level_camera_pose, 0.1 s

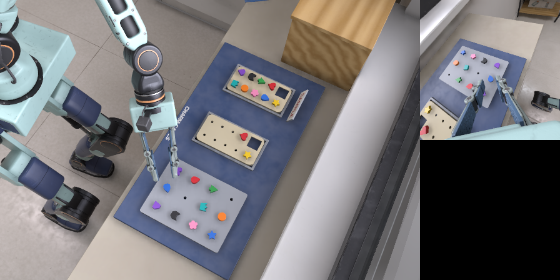R -87 1023 388, 12 81 -58, -98 1 -20, 32. Camera 1098, 2 91 41, 100 -2 0
R478756347512581442402501480032

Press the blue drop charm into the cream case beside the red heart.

hold
